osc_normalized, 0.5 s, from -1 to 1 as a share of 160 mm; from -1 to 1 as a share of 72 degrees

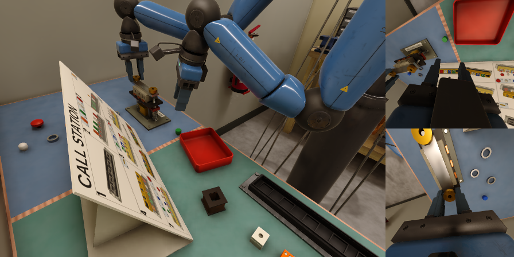R 616 -123 139, 0 0 -100, 84 54 0, 28. L 440 72 159, 22 -9 -97, -16 98 -12, 45. Base. Camera 404 579 440, -1 -80 -60, -100 -2 5

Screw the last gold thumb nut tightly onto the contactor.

[0.000, 0.000, 0.000, 0.000, 0.000, -0.827, 1.00, 0.000, 0.000, 0.000, 0.000, 0.000, 0.000, 0.03, 0.000, 0.000, 0.000]
